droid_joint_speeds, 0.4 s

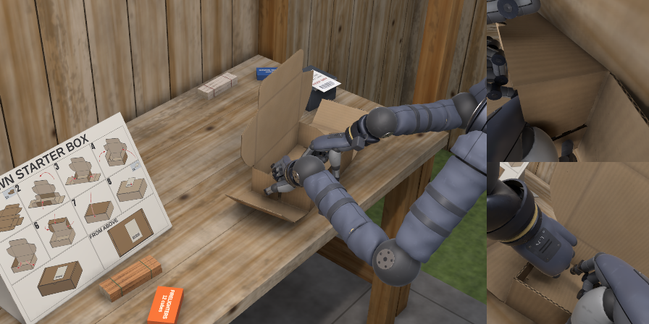R joints 38 0 -67 93 0 -76 65, 501 150 59, 13 20 -97, 97 17 16, 71, tips 16 -12 123, 15 104 124, 6 44 74, -10 40 66, -21 39 60. L joints 14 35 -23 99 45 -47 -80, 588 230 23, 73 23 -65, -15 97 18, 0, tips 15 -35 107, 20 -49 106, 6 -46 63, -10 -43 56, -22 -42 51. Torso joints 732. Base. Camera -267 1485 1180, 49 -65 -58, -80 -60 1

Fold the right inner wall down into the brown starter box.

[0.31, -0.08, -0.27, 0.17, 0.09, -0.72, 0.16, 0.51, 0.000, 0.032, 0.002, -0.001, -0.043, 0.003, 0.000, 0.000, 0.000, 0.000, 0.000, 0.000, 0.000, 0.000, 0.000, 0.00, 0.00, 0.00, 0.00, -0.01, 0.00, 0.00, 1.00, 0.000, 0.000, 0.000, 0.000, 0.000, 0.000, 0.000, 0.000, 0.000, 0.000, 0.000, 0.000, 0.000, 0.000, 0.000, 0.000, 0.000, 0.000, 0.000]
